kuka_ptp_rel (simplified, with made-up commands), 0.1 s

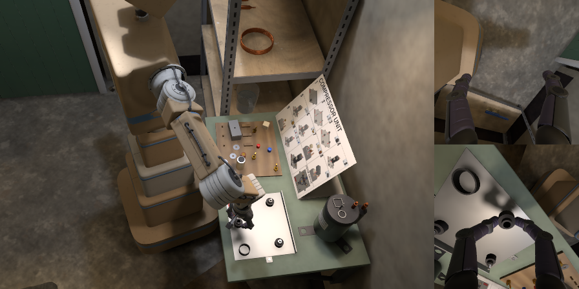R joints 70 88 -124 107 -37 -14 -19, 158 -519 846, 1 0 -100, -51 86 0, 24, tips 0 -20 145, 0 20 146. L joints -19 42 -66 67 -3 -30 4, -73 402 619, -13 10 -99, -33 93 14, 126, tips 0 75 146, 0 -74 147. Torso joints 623. Base. Camera -159 -961 2181, 23 49 -84, 93 -37 4

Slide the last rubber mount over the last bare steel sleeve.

R: PTP_REL {A1 0.47, A2 0.64, A3 0.46, A4 0.61, A5 -0.98, A6 -0.11, A7 -0.02}
R: GRIP(8.6)
